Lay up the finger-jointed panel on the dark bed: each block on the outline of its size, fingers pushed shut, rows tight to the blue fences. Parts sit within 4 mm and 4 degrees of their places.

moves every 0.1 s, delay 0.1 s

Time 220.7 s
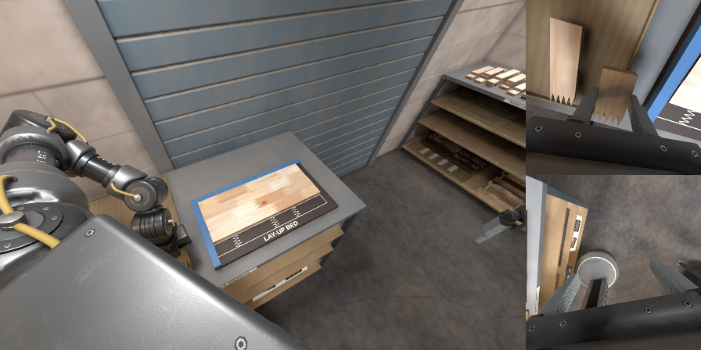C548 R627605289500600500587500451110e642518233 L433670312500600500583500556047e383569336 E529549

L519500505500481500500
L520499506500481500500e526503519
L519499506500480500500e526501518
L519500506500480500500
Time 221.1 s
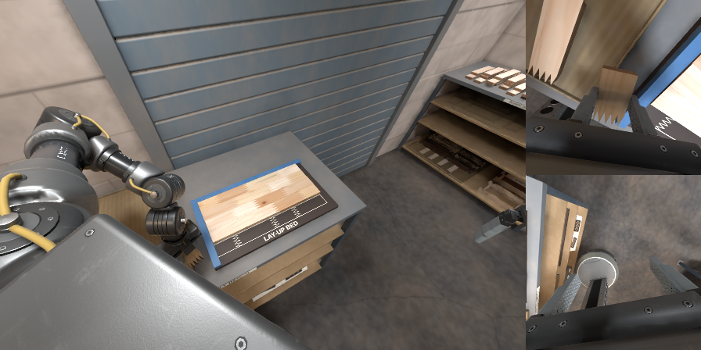C548 R627605289500600500587500451110e642518233 L442670315500600500562500578047e392571342 E529549

L519500505500480500500
L519500506500480500500
L519500506500480500500
L519500505500480500500
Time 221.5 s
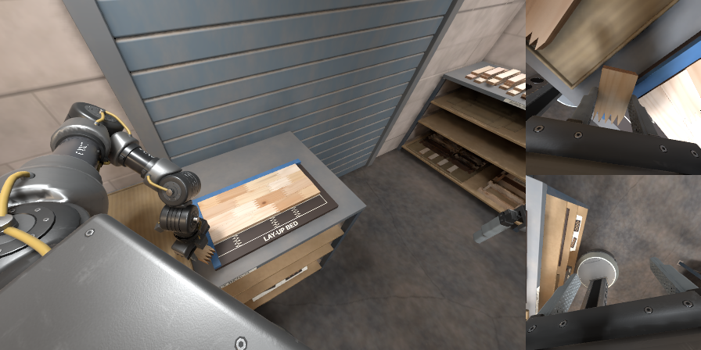C548 R627605289500600500587500451110e642518233 L449670317500600500538500593047e402572348 E529549

L519500505500480500500
L519500506500480500500
L519500506500480500500
L519499505500480500500e522499509
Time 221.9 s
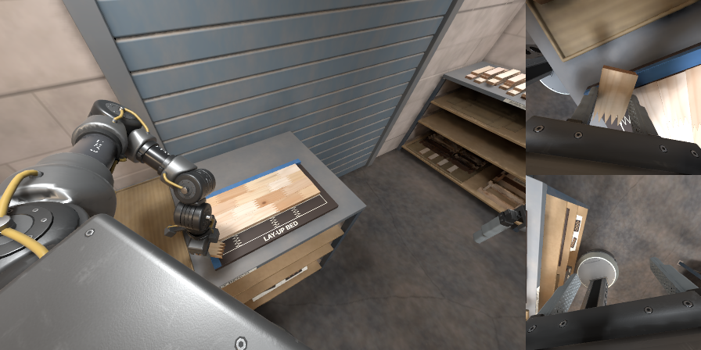C548 R627605289500600500587500451110e642518233 L456670319500600500514500599047e412573352 E529549

L518499505500481500500e522498508
L519500506500481500500e522497508
L519500506500480500500
L519500505500480499500
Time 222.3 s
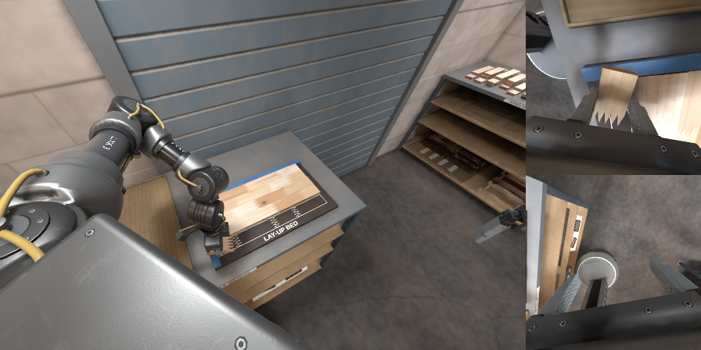C548 R627605289500600500587500451110e642518233 L465670322500600500482500598047e421572356 E529549

L517499505500482499500
L515499504500484500500
L511500503500488500500
L509500503500491500500
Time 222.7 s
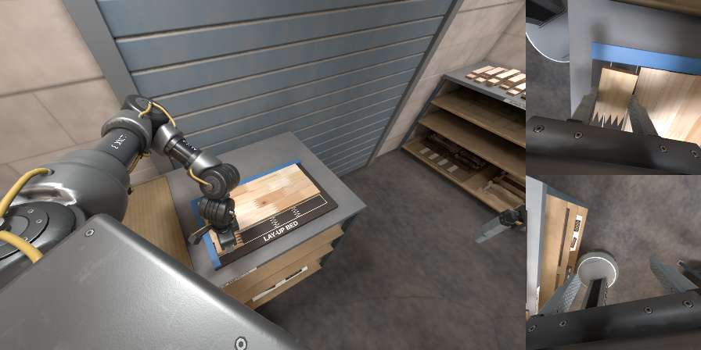C548 R627605289500600500587500451110e642518233 L471670323500600500459500591047e428572357 E529549

hold
hold
L500500500500500500500
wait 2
L499506499
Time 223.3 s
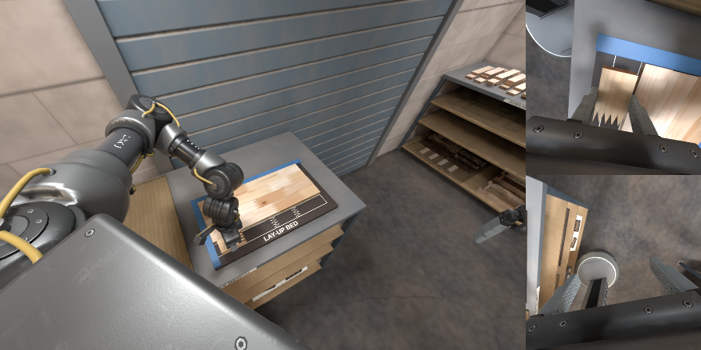C548 R627605289500600500587500451110e642518233 L473670324500600500453500588047e430572358 E529549

L498513498
L497517498
L497517498
L496515498
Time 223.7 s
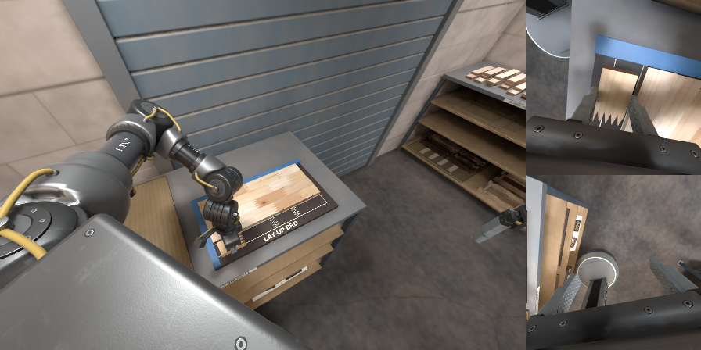C548 R627605289500600500587500451110e642518233 L473674323500600500453500589047e429576357 E529549

L495511497
L493506497
L493502496500500501500
L495500497
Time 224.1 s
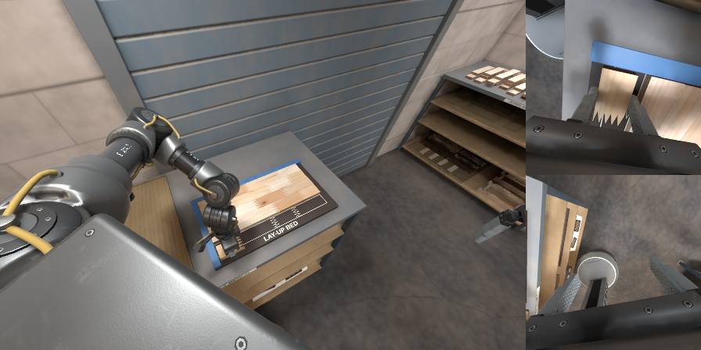C548 R627605289500600500587500451110e642518233 L471679322500600500453500589047e427579355 E529549

hold
hold
hold
hold
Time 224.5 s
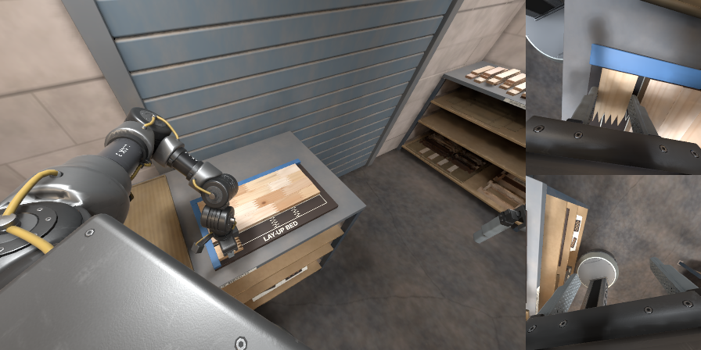C548 R627605289500600500587500451110e642518233 L470679322500600500454500589047e427579355 E529549

L498500499
L499501499500500500510
L499501499500500500507
hold
hold
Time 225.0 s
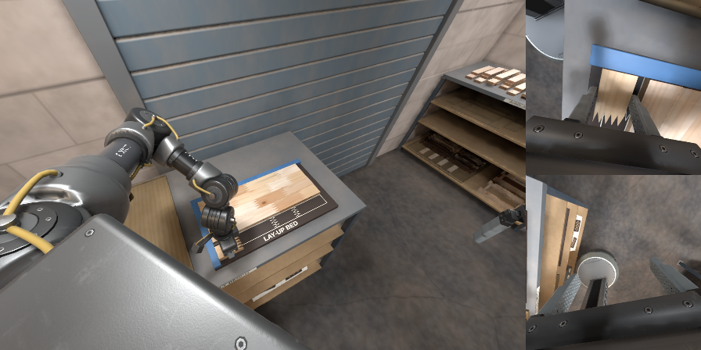C548 R627605289500600500587500451110e642518233 L470679322500600500454500589051e427579355 E529549

L500498500
L500490500e501492503
L498482500500501500500e499485505
L487480497500506500500e487484502
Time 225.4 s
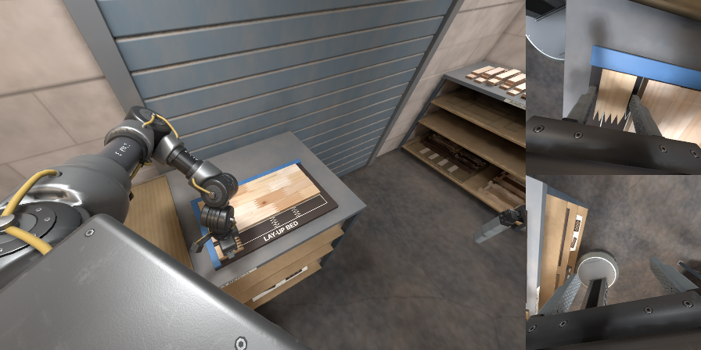C548 R627605289500600500587500451110e642518233 L470677322500600500454500589054e427578355 E529549

L474483494500511500504e473487497
L463490491500516500500e460493490
L457496490500519500500e452495485
L455499490500520500500
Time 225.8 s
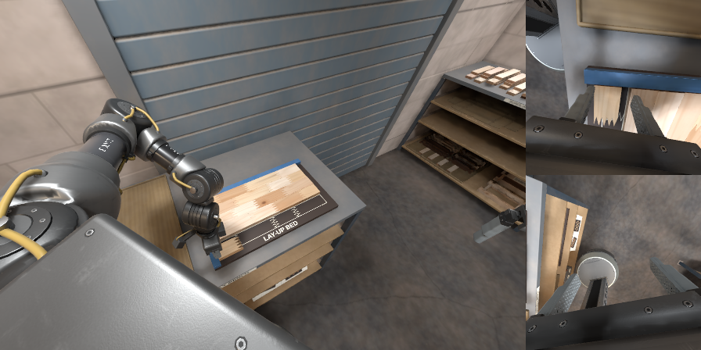C548 R627605289500600500587500451110e642518233 L459671320500600500470500595058e417573354 E529549

L455500490500520500500
L456500490500520500500
L456499490500520500500
L455499490500520500500
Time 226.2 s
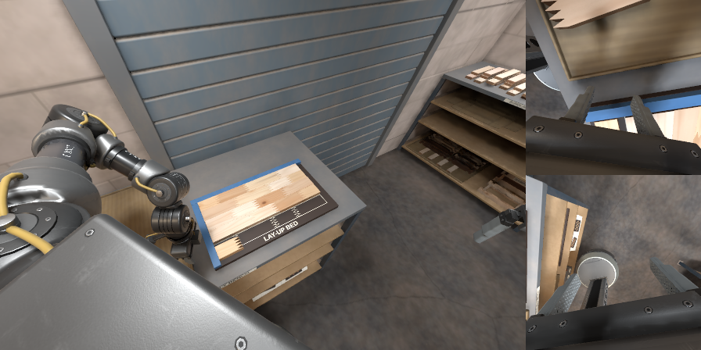C548 R627605289500600500587500451110e642518233 L441671316500600500497500600058e395571344 E529549

L455499490500520500500
L456500490500520500500
L456500490500520500500
L455499490500521500500
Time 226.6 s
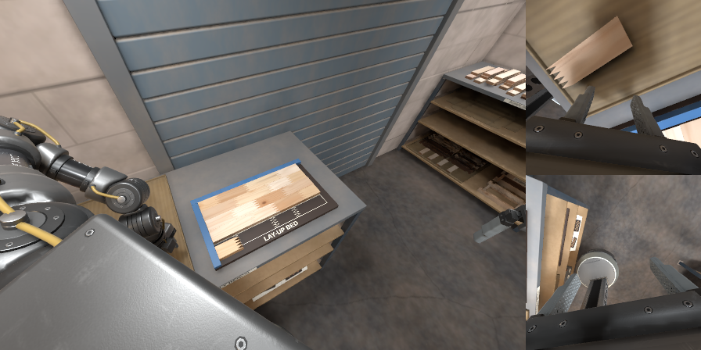C548 R627605289500600500587500451110e643518233 L423671312500600500525500597058e374565328 E529549

L455499490500521500500
L455499490500521500500
L456499490500520500500
L456499490500520500500
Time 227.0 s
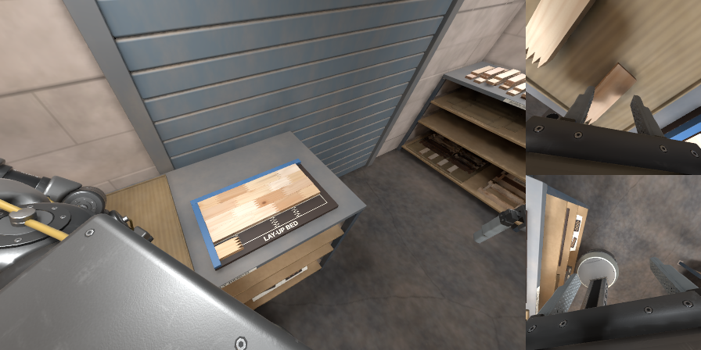C548 R627605289500600500587500451110e642518233 L404670308500600500551500586058e361555310 E529549

L456499490500520500500
L456499490501520500500
L456499490501520500500
L459500491500519500500
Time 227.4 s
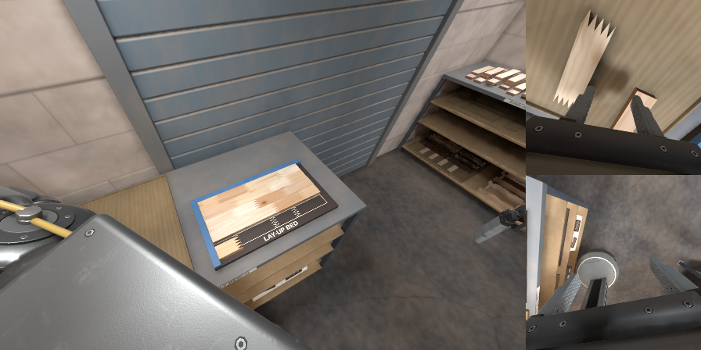C548 R627605289500600500587500451110e642518233 L386670304500600500572500569058e356546297 E529549

L464500492500517500500
L472500494500513500500
L481499496500509500500
L490499498
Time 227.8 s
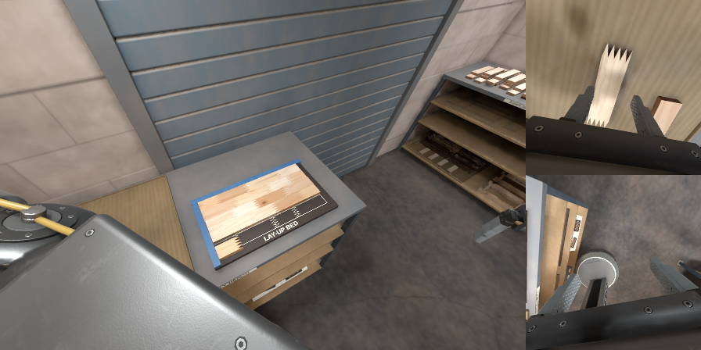C548 R627605289500600500587500451110e642518233 L373670301501600500586499552058e354541290 E529549

L496500498
hold
hold
hold
L502509499500501500500
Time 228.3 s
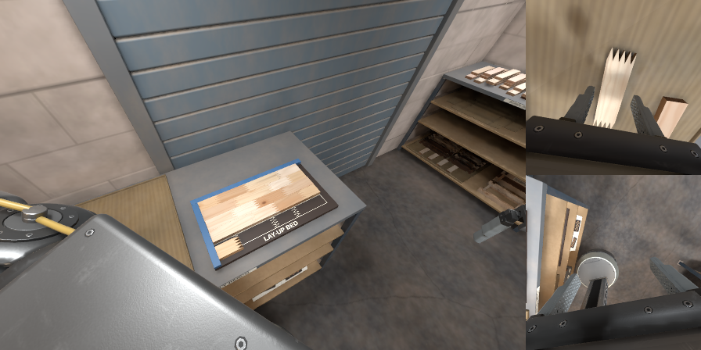C548 R627605289500600500587500451110e642518233 L371670301500600500587500550058e354540290 E529549

L504519497e506515526
L504527496e510521538
L502529496e512524538
L501525499e511524529
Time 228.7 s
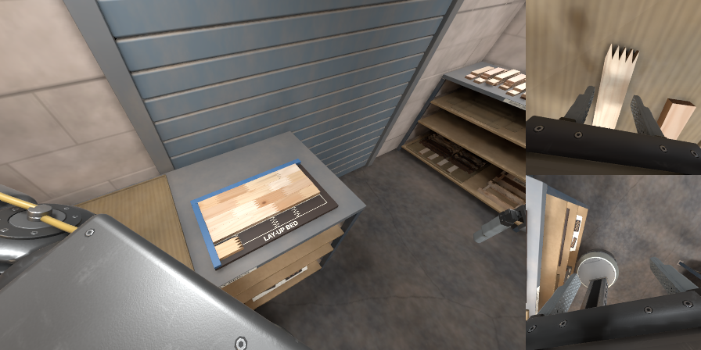C548 R627605289500600500587500451110e642518233 L372677300500600500587500549058e356546299 E529549

L501518499e508519520
L500509499e504510512
hold
hold
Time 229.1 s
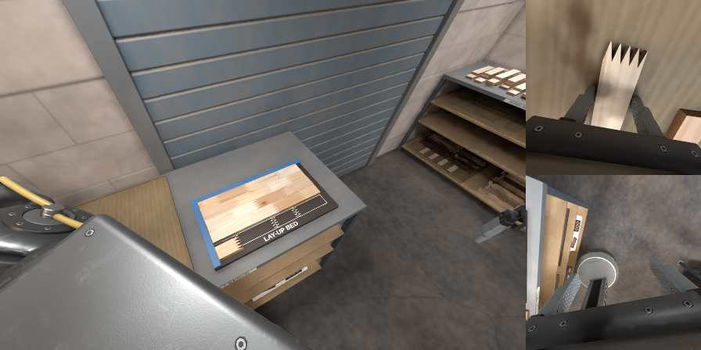C548 R627605289500600500587500451110e642518233 L372685299500600500587500549058e360553307 E529549

L501500500500500500475
hold
L500500500
hold
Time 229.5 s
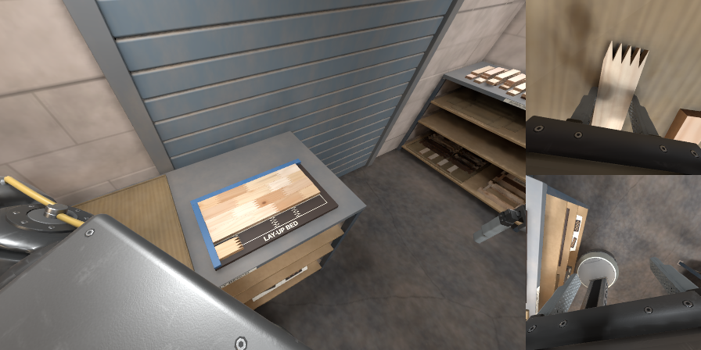C548 R627605289500600500587500451110e642518233 L372685299500600500587500549047e360553308 E529549

L500498499
L500489499
L500479500e496478489
L500471500e494472483
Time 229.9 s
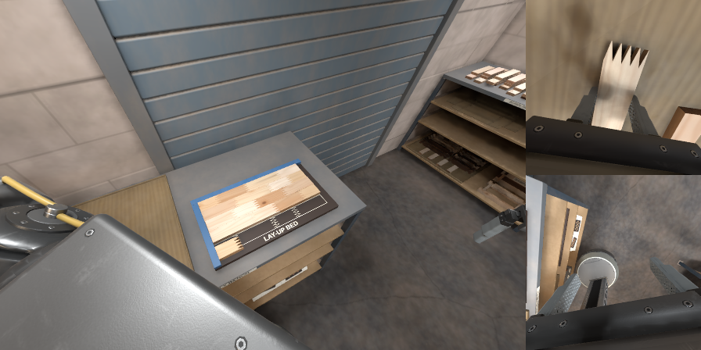C548 R627605289500600500587500451110e642518233 L372682299500600500587500549047e360552306 E529549

L500469499e495470482
L501478500e496478485
hold
hold
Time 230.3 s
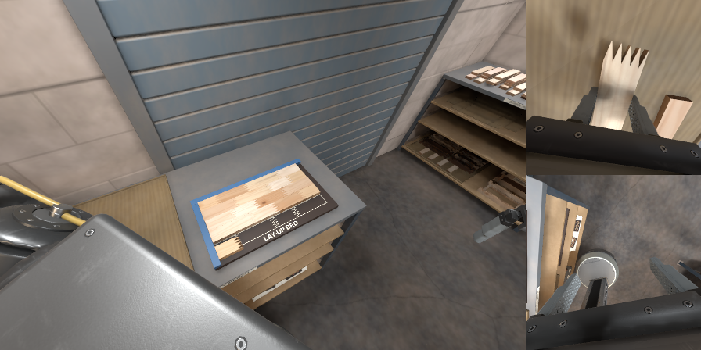C548 R627605289500600500587500451110e642518233 L372672299500600500587500549047e357541300 E529549

hold
hold
hold
L509499502500497501500
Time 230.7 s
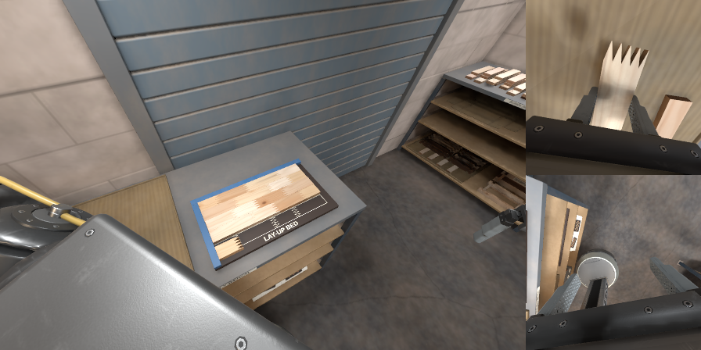C548 R627605289500600500587500451110e643518233 L372672299500600500587500549047e358541300 E529549

L520499505500493501500
L532500510500489500500
L541500513500486500500
L548500515500483500500
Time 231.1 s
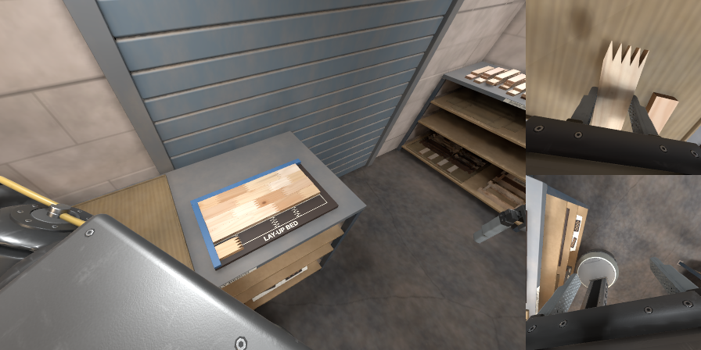C548 R627605289500600500587500451110e642518233 L381672302500600500581500559047e358542301 E529549

L553500516500482500500
L555500517500481500500
L556500517500481500500
L555500517500481500500
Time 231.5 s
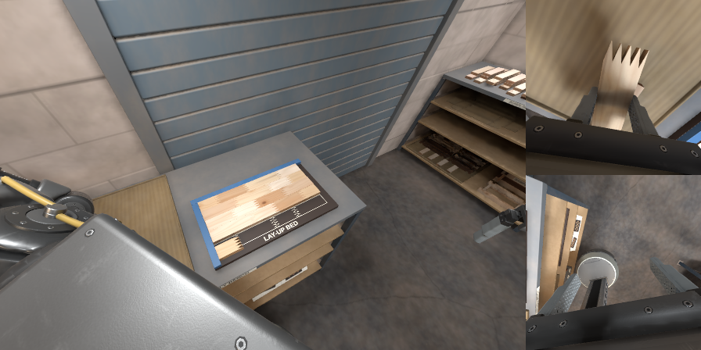C548 R627605289500600500587500451110e642518233 L403672308500600500564500577047e361551309 E529549

L555500517500481500500
L554500517500481500500
L555500518500480500500e541535543
L555500517500480500500e548531544
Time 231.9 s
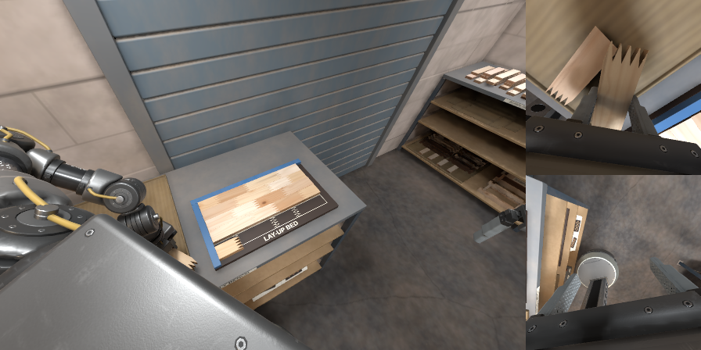C548 R627605289500600500587500451110e642518233 L425672315500600500541500591047e371566323 E529549

L555500517500480500500
L555500516500480500500
L554500517500481500500
L555500517500481500500
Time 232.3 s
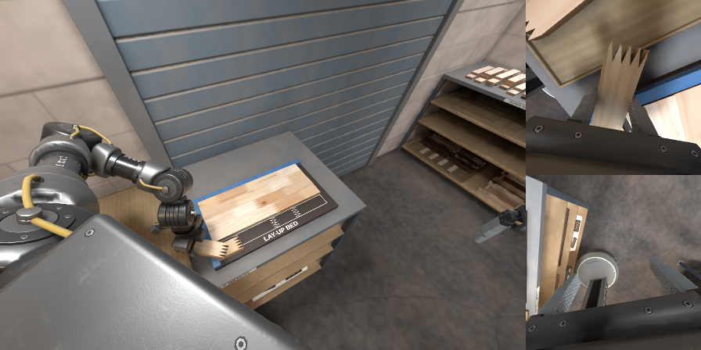C548 R627605289500600500587500451110e642518233 L447672322500600500515500599047e391578339 E529549

L555500516500480500500e561506530
L555499516500480500500e562499527
L554499517500481500500e561492523
L554499516500481500500e558493517
